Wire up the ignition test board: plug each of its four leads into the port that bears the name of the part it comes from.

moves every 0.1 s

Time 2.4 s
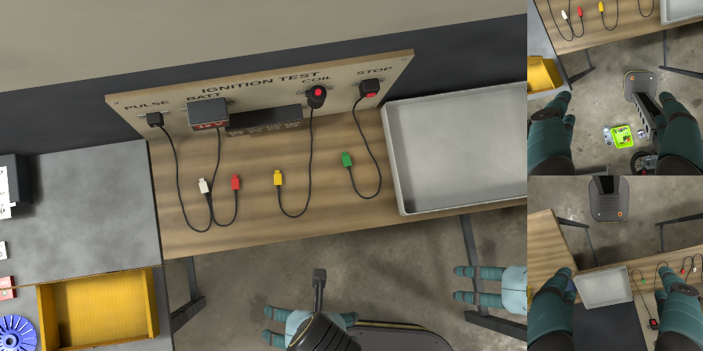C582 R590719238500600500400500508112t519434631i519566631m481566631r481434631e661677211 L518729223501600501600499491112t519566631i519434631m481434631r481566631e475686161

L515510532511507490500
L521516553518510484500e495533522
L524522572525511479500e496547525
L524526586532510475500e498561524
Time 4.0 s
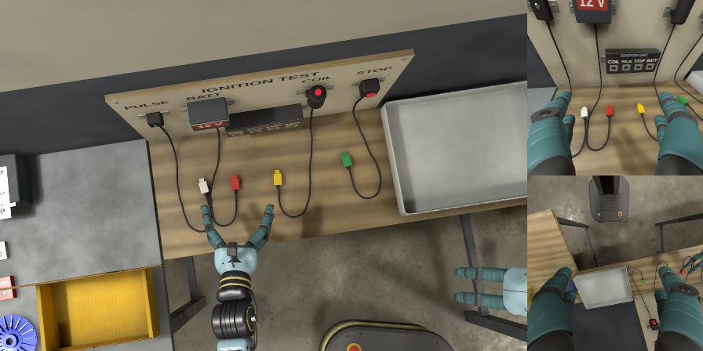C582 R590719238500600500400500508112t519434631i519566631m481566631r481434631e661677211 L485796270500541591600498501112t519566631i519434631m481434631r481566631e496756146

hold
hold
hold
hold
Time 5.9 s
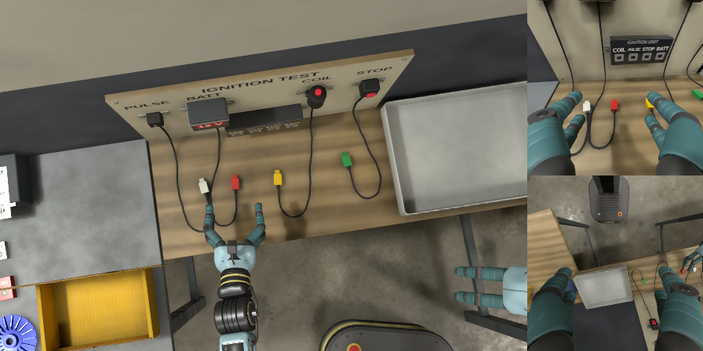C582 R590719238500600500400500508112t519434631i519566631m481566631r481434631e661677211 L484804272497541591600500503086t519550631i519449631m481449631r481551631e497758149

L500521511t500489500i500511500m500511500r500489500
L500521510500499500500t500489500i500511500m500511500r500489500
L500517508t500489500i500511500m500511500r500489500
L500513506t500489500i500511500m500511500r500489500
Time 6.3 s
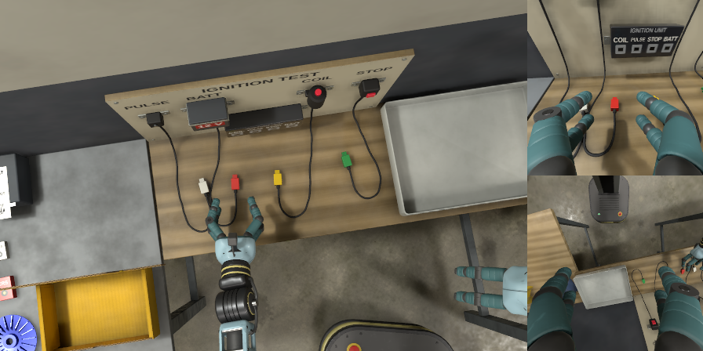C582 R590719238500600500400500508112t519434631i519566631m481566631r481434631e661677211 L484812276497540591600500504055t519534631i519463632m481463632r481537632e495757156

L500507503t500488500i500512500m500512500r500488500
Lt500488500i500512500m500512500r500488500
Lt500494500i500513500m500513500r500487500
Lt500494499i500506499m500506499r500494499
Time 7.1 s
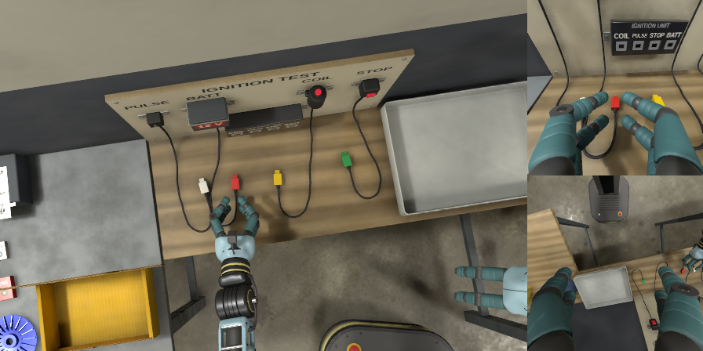C582 R590719238500600500400500508112t519434631i519566631m481566631r481434631e661677211 L483813277496541591600500504015t519516630i519485629m481485629r481515629e494755159

Lt500503501i500497501m500497501r500503501
hold
hold
L503504502i500495502m500495502
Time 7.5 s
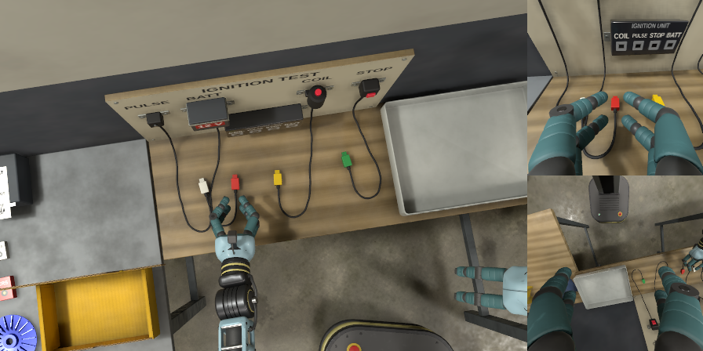C582 R590719238500600500400500508112t519434631i519566631m481566631r481434631e661677211 L483813277496541591600500504021t519519631i519482630m481482630r481518630e494755159

L502509504r500502501
L501511505
L499510505
L500507502
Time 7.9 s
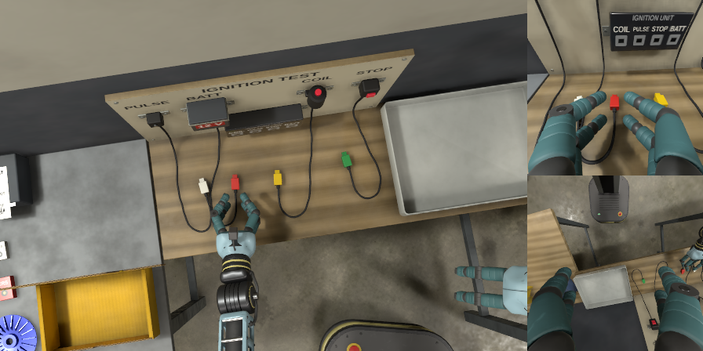C582 R590719238500600500400500508112t519434631i519566631m481566631r481434631e661677211 L483817279496541591600500504022t519519631i519481631m481481631r481519631e492754163

hold
hold
hold
L501498499
hold
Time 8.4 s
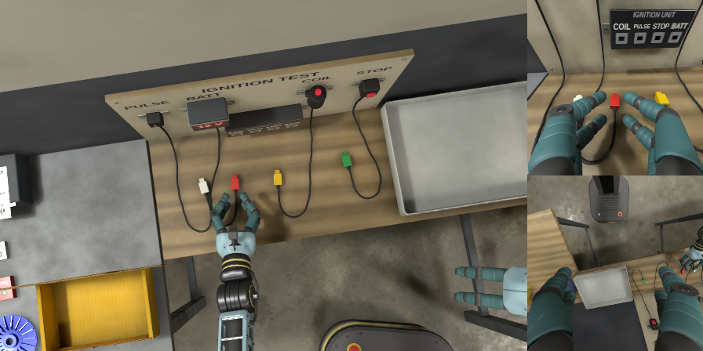C582 R590719238500600500400500508112t519434631i519566631m481566631r481434631e661677211 L484818279496541591600500504022t519519631i519481631m481481631r481519631e492753165

Le497496504
Le492491507
Le488485511
L502499499e486481514
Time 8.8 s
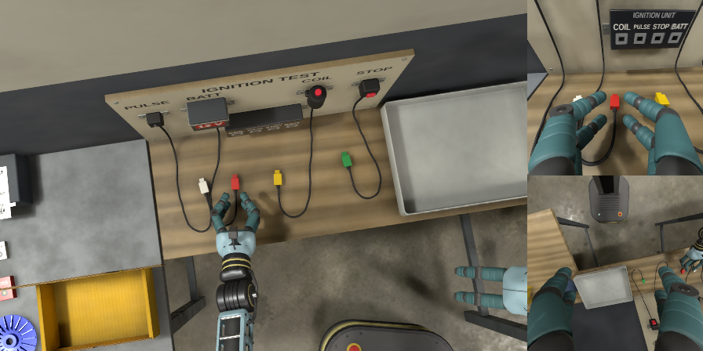C582 R590719238500600500400500508112t519434631i519566631m481566631r481434631e661678211 L484817279497540591600500504022t519519631i519481631m481481631r481519631e490751166

Le486479517
Le487478518
Le489478519
Le491479519
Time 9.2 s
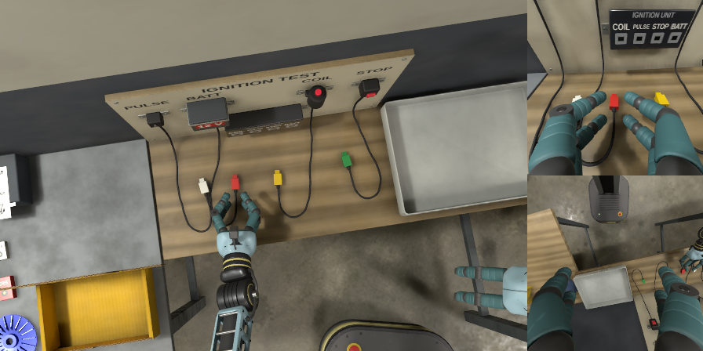C582 R590719238500600500400500508112t519434631i519566631m481566631r481434631e661677211 L484818279496540591600500504022t519519631i519481631m481481631r481519631e486744172

L500498498e494482518
Le496488513
hold
hold
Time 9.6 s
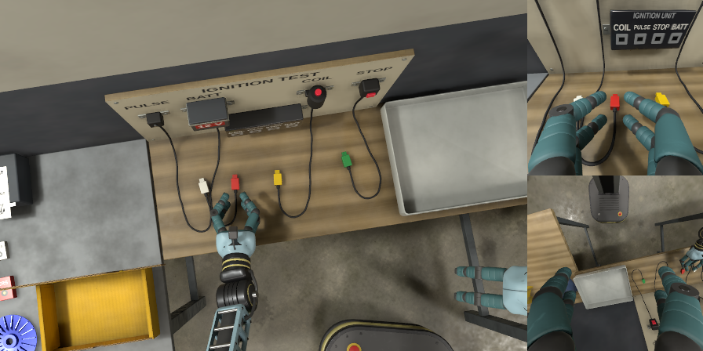C582 R590719238500600500400500508112t519434631i519566631m481566631r481434631e661677211 L483817279496540591600500504022t519519631i519481631m481481631r481519631e484739176

hold
hold
L501502505
L501506511
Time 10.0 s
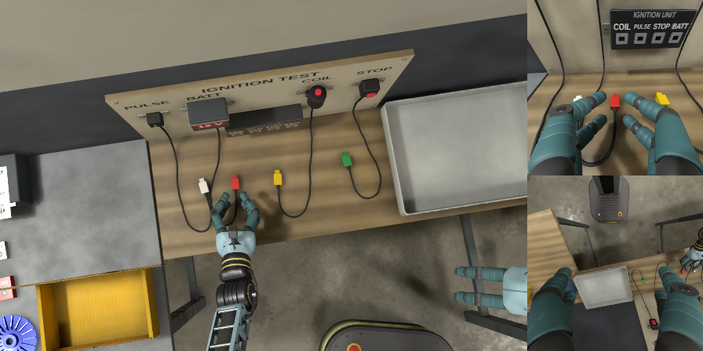C582 R590719238500600500400500508112t519434631i519566631m481566631r481434631e661677211 L483818280496541591600500504022t519519631i519481631m481481631r481519631e484739176

L501510517
L500512518
L500510515
L500508509
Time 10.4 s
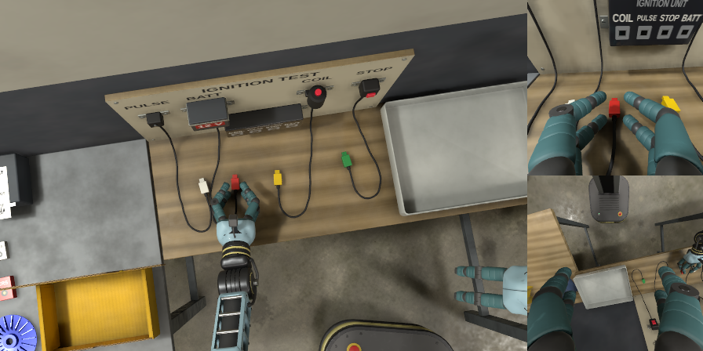C582 R590719238500600500400500508112t519434631i519566631m481566631r481434631e661677211 L483822286497541591600500504022t519519631i519481631m481481631r481519631e489744181

hold
L501501500
hold
Lt500496500i500505500m500505500r500495500
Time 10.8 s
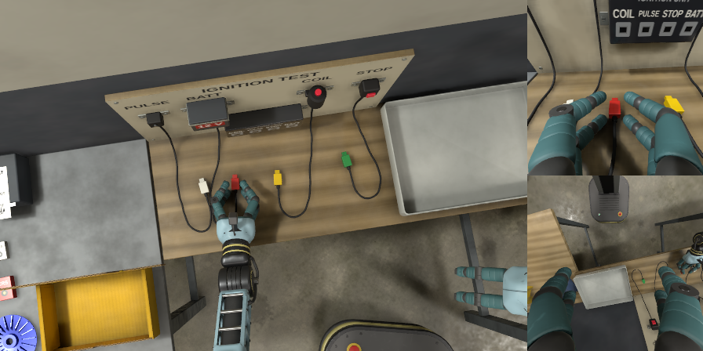C582 R590719238500600500400500508112t519434631i519566631m481566631r481434631e661677211 L483823287497541591600500504022t519519631i519481631m481481631r481519631e491745183

L501499499500501500500
Lt500496500i500505500m500505500r500495500
Lt500496500i500505500m500505500r500495500
Lt500496500i500505500m500505500r500495500
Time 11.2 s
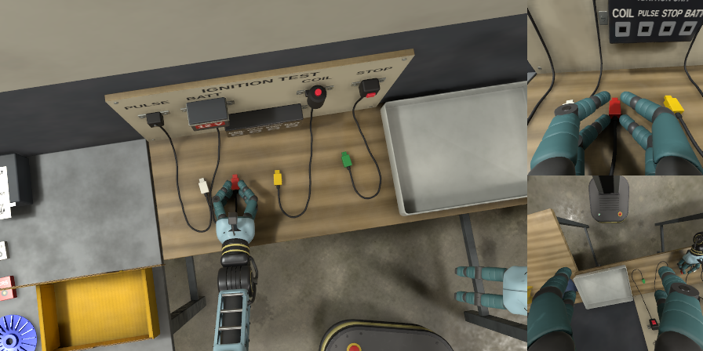C582 R590719238500600500400500508112t519434631i519566631m481566631r481434631e661677211 L483823287497541591600500503012t519514631i519486631m481486631r481514631e491745183

Lt500496500i500505500m500505500r500495500
Lt500496500i500505500m500506500r500495500
Lt500496500i500505500m500506500r500495500
Lt500496500i500505500m500501499r500500499
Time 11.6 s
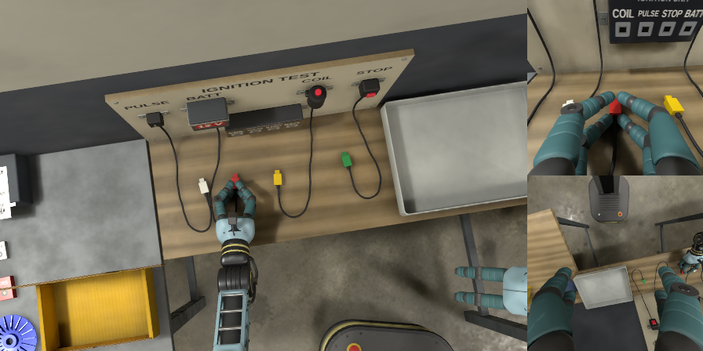C582 R590719238500600500400500508112t519434631i519566631m481566631r481434631e661677211 L483823287497541591600500503001t519509631i519492631m481489632r481511632e491745183

Lt500495500i500504500m500500499r500500499
Lt500497498i500506497m500510496r500491496
L501497500495499500500t500483490i500526483m500531483r500470483
L501496501491499500500t500488493i500521487m500525487r500476488
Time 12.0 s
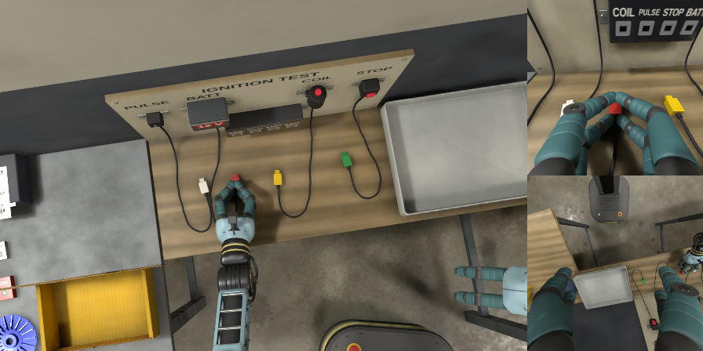C582 R590719238500600500400500508112t519434631i519566631m481566631r481434631e661677211 L483823287497543590600500504000t519506630i519495630m481492631r481509631e491745183

L501496501492500500500t500485492i500524485m500528484r500472485
Lt500472479i500541461m500545459r500455460
Lt500463466i500547439m500550436r500449437
L502498499t500464467
hold
Lt500466469r500450438
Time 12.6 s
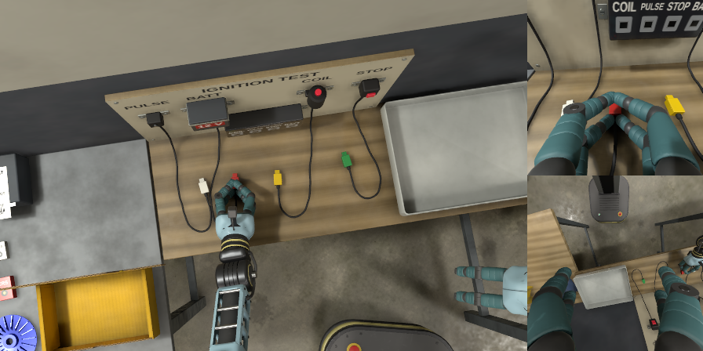C582 R590719238500600500400500508112t519434631i519566631m481566631r481434631e661677211 L483823287497548588600500503000t519503628i519495630m481492631r481509631e489743183

L502494499
L502487499500499500500
L504473500
L508458501501498500500
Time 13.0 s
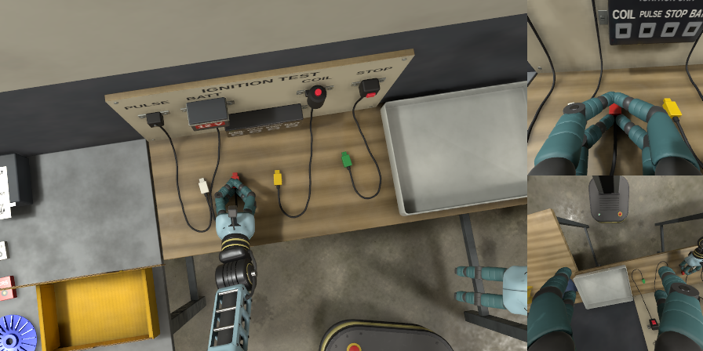C582 R590719238500600500400500508112t519434631i519566631m481566631r481434631e661677211 L483819287496548588600500504000t519504628i519495630m481492631r481509631e488742182

L519449504501497500500
L530447506501496500500
L542454508500496500500
L552462510500496500500
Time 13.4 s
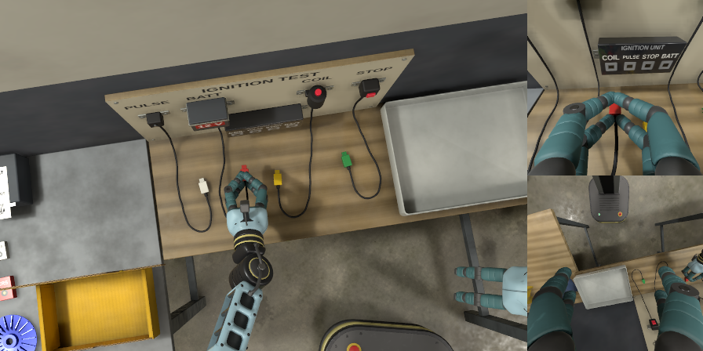C582 R590719238500600500400500508112t519434631i519566631m481566631r481434631e661677211 L489805289494547588600500507000t519504628i519495630m481492631r481509631e481730182

L559474513500496500500
L563487515501497500500
L556498519501497500500e522514530
L544505526501497500500e527512535
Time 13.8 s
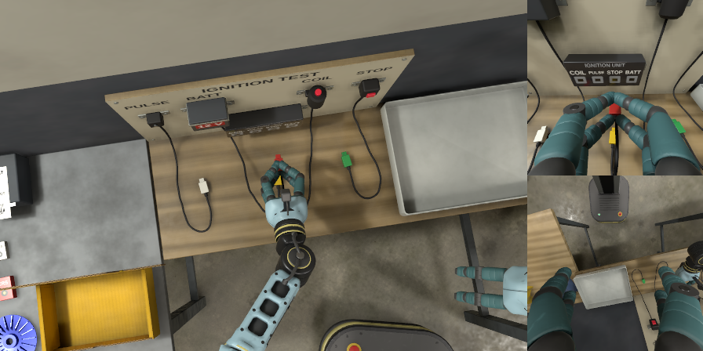C582 R590719238500600500400500508112t519434631i519566631m481566631r481434631e661677211 L510797294489546588599500512000t519504628i519495630m481492631r481509631e485731188

L528506528e526507534
L515505525e522504528
L506502516500499500500e514501518
L502500508
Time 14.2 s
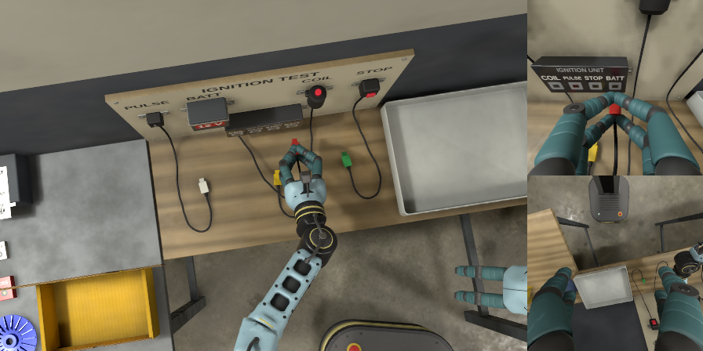C582 R590719238500600500400500508112t519434631i519566631m481566631r481434631e661677211 L517799303487546588599500514000t519503628i519495630m481492631r481509631e492733198

hold
hold
hold
hold
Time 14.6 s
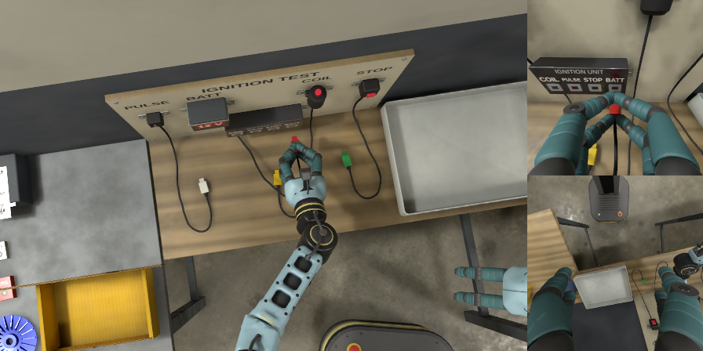C582 R590719238500600500400500508112t519434631i519566631m481566631r481434631e661677211 L517799304487546588599500514000t519503628i519495630m481492631r481509631e493733199

L500500503501500500500
L499500508
L499500511e509499511
L499499512e510497512
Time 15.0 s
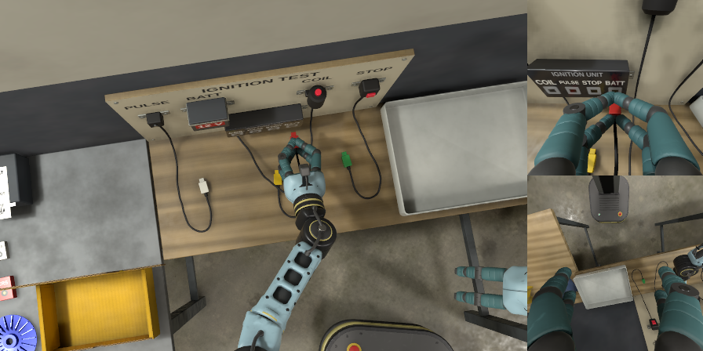C582 R590719238500600500400500508112t519434631i519566631m481566631r481434631e661677211 L517800306487545588599500514000t519503628i519495630m481492631r481509631e494734200

L499499511e509496512
L499499509e508496510
L500499509e509498511
L499498508e508498509
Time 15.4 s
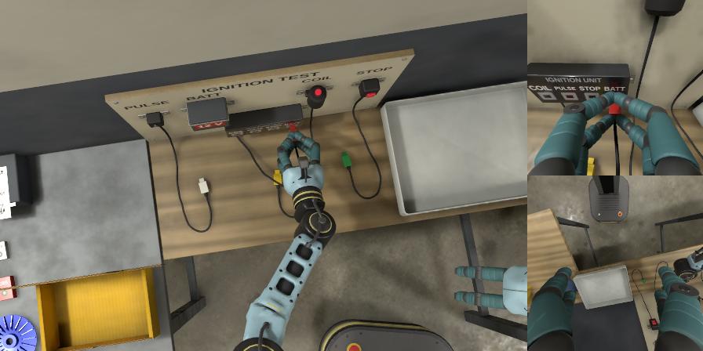C582 R590719238500600500400500508112t519434631i519566631m481566631r481434631e661677211 L517800310487545588599500514000t519503628i519495630m481492631r481509631e497732203

L499498509m500550437e509500508
L499500511e510501509
L498501512e509503507
L498502513501500501500e509503506
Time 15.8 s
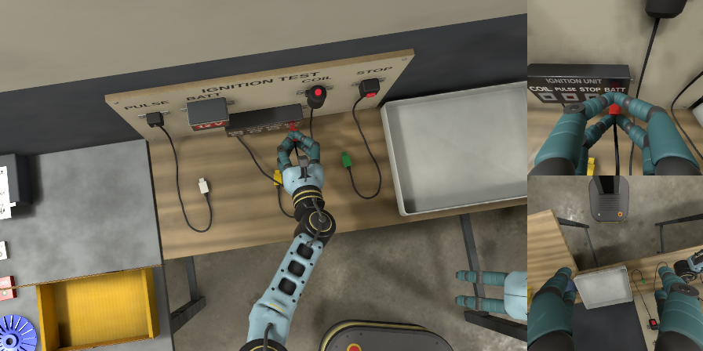C582 R590719236500600500400500508112t519434631i519566631m481566631r481434631e661678211 L516800310487546588599500514000t519503628i519495630m481492631r481509631e498731205

L498501515
L497502516
L497502517
L497502518
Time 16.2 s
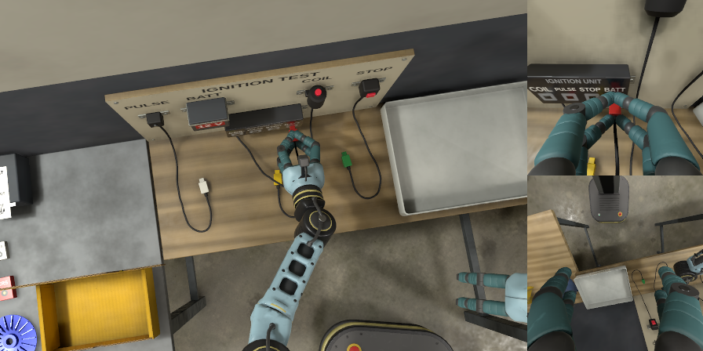C582 R591719236500600501400500508112t519434631i519566631m481566631r481434631e661677211 L517800310487547587599500514000t519503628i519495630m481492631r481509631e499732205

L497502519
L497502518
L497501514
L498500510
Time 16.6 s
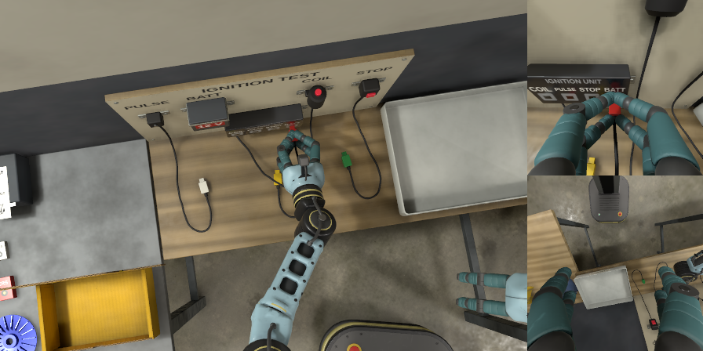C582 R591719236500600501400500508112t519434631i519566631m481566631r481434631e661678211 L516800310487547587599500515000t519503628i519495630m481491631r481508630e500731206

L499500509
hold
hold
hold
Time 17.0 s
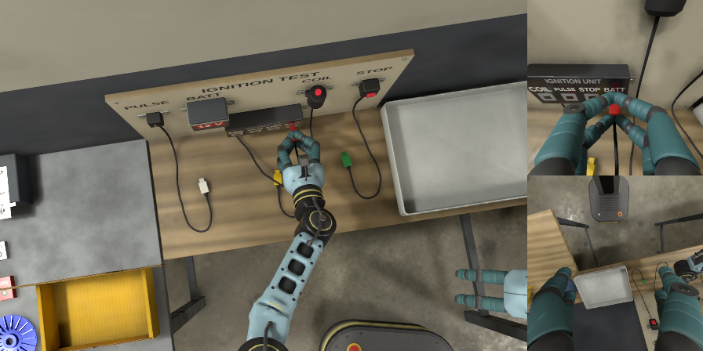C582 R590719237500600500400500508112t519434631i519566631m481566631r481434631e661677211 L517800310487547587599500514000t519503628i519495630m481491631r481508630e498731205

hold
hold
L500499502
L501499494
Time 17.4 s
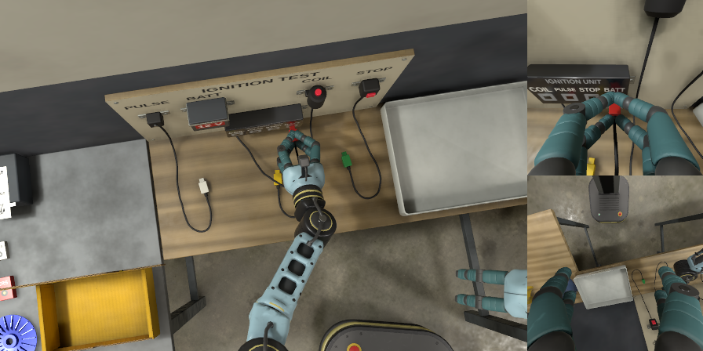C582 R590719237500600500400500508112t519434631i519566631m481566631r481434631e661677211 L517800310487546588599500514000t519503628i519495630m481491631r481508630e498731205

L502499488
L503499483
L504497480
L504496482
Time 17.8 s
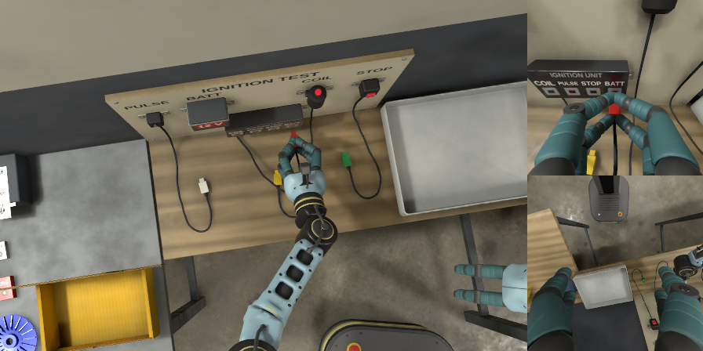C582 R590719238500600500400500508112t519434631i519566631m481566631r481434631e661677211 L517800306487545588599500514000t519503628i519495630m481491631r481508630e495731202

L503497488
hold
hold
hold
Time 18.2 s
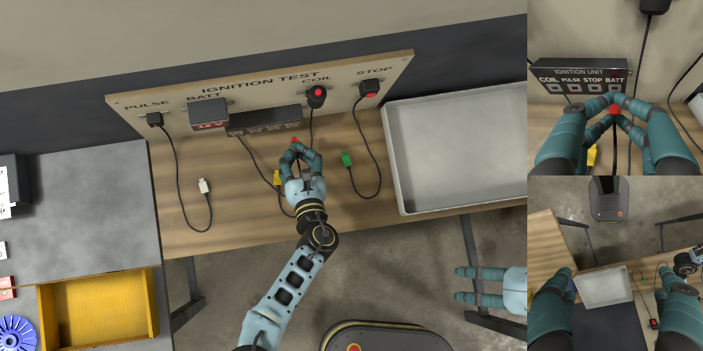C582 R590719238500600500400500508112t519434631i519566631m481566631r481434631e661677211 L517800304487545588599500514000t519503628i519495630m481491631r481508630e494730201

hold
hold
hold
L501499498
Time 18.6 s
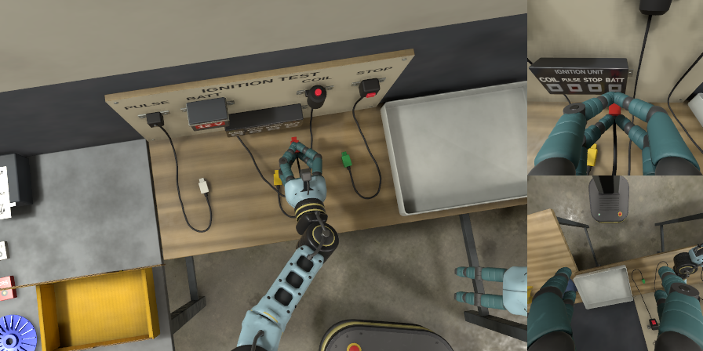C582 R590719238500600500400500508112t519434631i519566631m481566631r481434631e661677211 L517799304487545588599500514000t519503628i519495630m481491631r481508630e493730201

hold
hold
R501502502501498500500
R501505505502495501500
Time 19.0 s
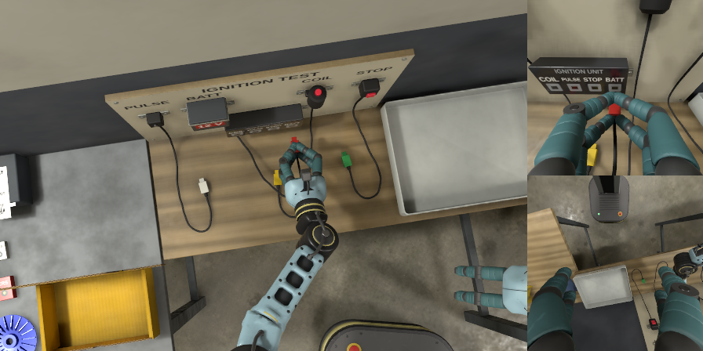C582 R590720239500600500400500507112t519434631i519566631m481566631r481434631e661677211 L517800304487545588599500514000t519503628i519495630m481491631r481508630e493730201

R501510513504490502500
R501515521505485503500
R501520527507482503500
R501523530507480503500
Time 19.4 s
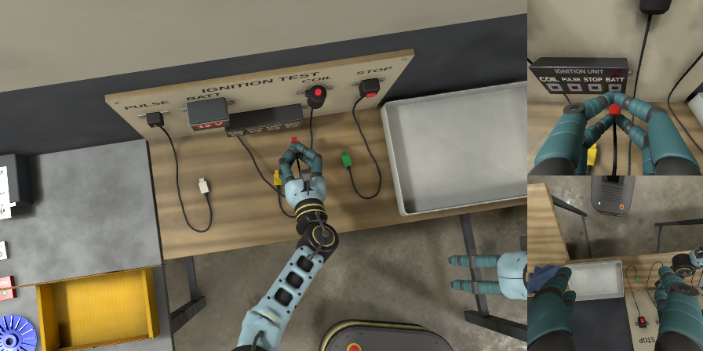C582 R590724244498600505400498493112t519434631i519566631m481566631r481434631e662681212 L517800304487545588599500514000t519503628i519495630m481491631r481508630e493730201

R500523532508479503500
R500524532508478504500
R500524533509478504500
R501524533509478504500e502516504
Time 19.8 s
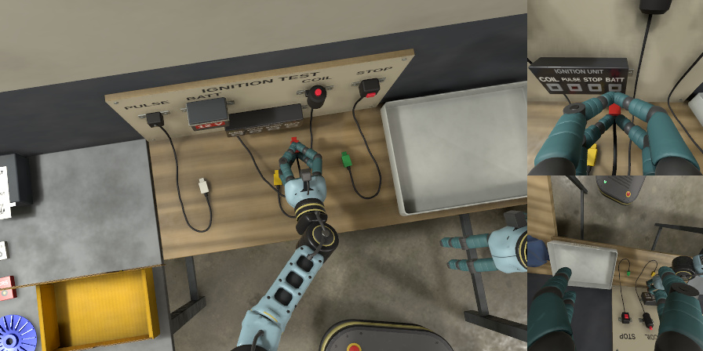C582 R590732256492599512405496469112t519434631i519566631m481566631r481434631e662686214 L517800304487545588599500514000t519503628i519495630m481491631r481508630e493730201

R501524534509478504500e500516504
R500523534509478504500e499517504
R500523534509478504500e497520505
R499524534509479504500e496521504
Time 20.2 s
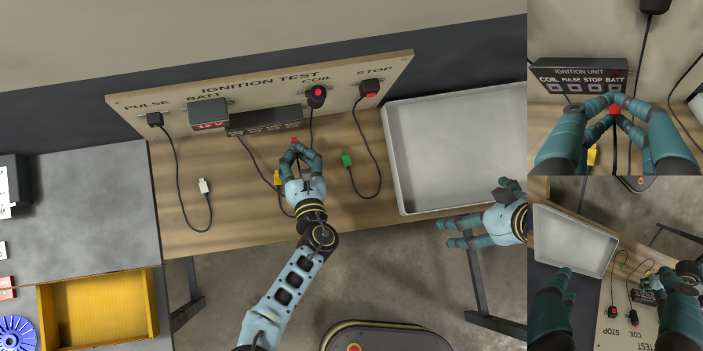C582 R589741269483597518418496443112t519434631i519566631m481566631r481434631e662692215 L517800304487545588599500514000t519503628i519495630m481491631r481508630e493730201

R500523533508480504500e494518503
R500521531508481503500e491519503
R500517526507484503500e490516503
R500513519505488502500
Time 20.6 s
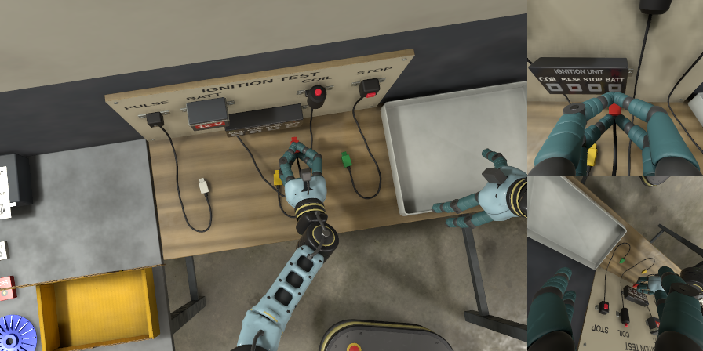C582 R589748279476595521432499427112t519434631i519566631m481566631r481434631e660698216 L517800304487545588599500514000t519503628i519495630m481491631r481508630e493730201

R500507511504493502500
R501503504502496501500
hold
hold
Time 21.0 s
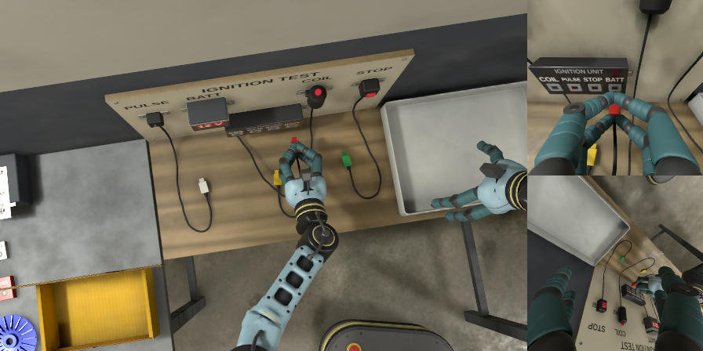C582 R589749282474594522436500423112t519434631i519566631m481566631r481434631e659700216 L517800304487545588599500514000t519503628i519495630m481491631r481508630e493730200

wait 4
R502498497
hold
hold
hold
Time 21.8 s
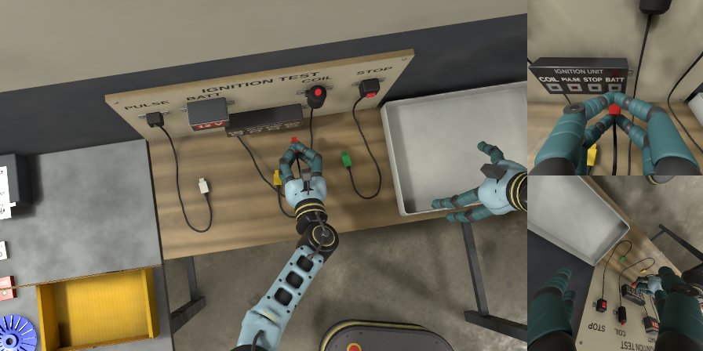C582 R589749281474594522436500424112t519434631i519566631m481566631r481434631e660700216 L517800304487545588599500514000t519503628i519495630m481491631r481508630e493730201

L500499499501500500500
L500499502505500501500
L500500505509500501500
L500500507509500501500
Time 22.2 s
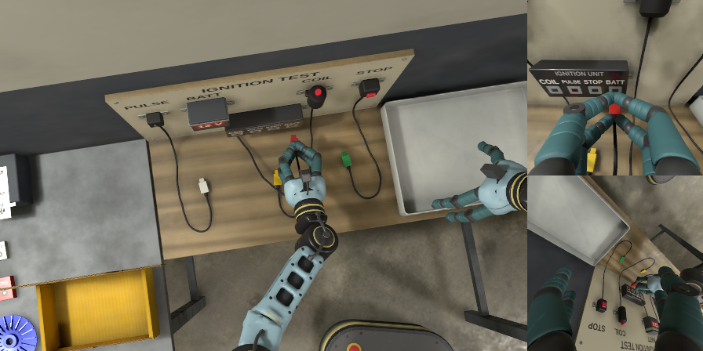C582 R589749281474594522436500424112t519434631i519566631m481566631r481434631e660700216 L517800305487540591599500514000t519503628i519495630m481491631r481508630e494732200

L500499507
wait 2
L501499500
hold
L501499499
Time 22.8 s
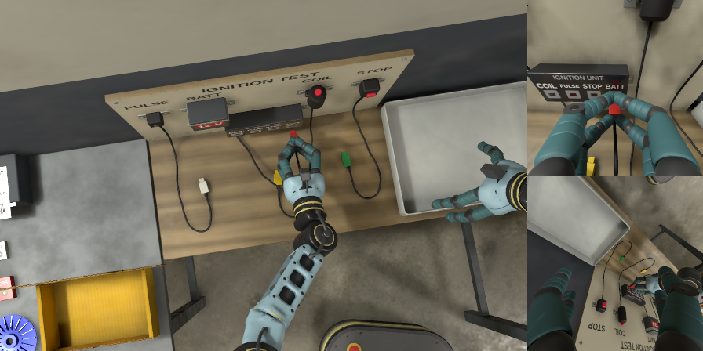C582 R589749281474594522436500424112t519434631i519566631m481566631r481434631e660700216 L517800307487537592599500514000t519503628i519495630m481491631r481508630e496734201

hold
L501498500
L501498503
L500498505
L500498506
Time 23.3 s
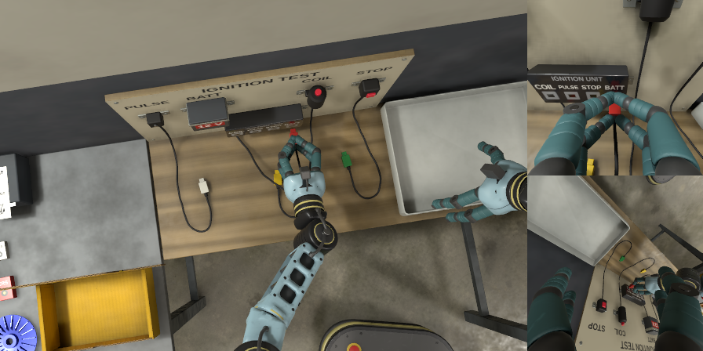C582 R589749281474594522436500424112t519434631i519566631m481566631r481434631e660700216 L517800308487537592599500514000t519503628i519495630m481491631r481508630e497734202

L499499507500500501500
L500499508
L500499508
L500499508
